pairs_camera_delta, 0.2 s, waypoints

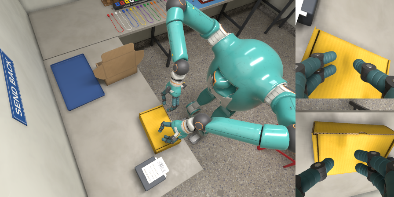R 105 38 897, -19 75 63, 57 61 -55, 31, tips 0 -25 145, 12 22 147, -12 24 147. L 78 180 846, -61 36 71, -54 -84 -4, 25, tips 0 22 146, 12 -21 147, -12 -20 147. Base. Camera 956, 5 -48 -88

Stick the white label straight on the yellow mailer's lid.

R: position x=-24 y=+7 z=-2 rotation rx=+2.3 ry=-1.7 rz=-2.1 grip=-1 thumb thumb_x=+0 thumb_y=+1 thumb_z=+1 index index_x=+0 index_y=+0 index_z=+0 middle middle_x=+0 middle_y=+0 middle_z=+0 | L: position x=+12 y=+29 z=-19 rotation rx=+7.3 ry=-11.6 rz=-10.5 grip=+1 thumb thumb_x=+0 thumb_y=+0 thumb_z=+0 index index_x=+0 index_y=+0 index_z=+0 | base forward=+0 left=+0 turn_left=+0.0
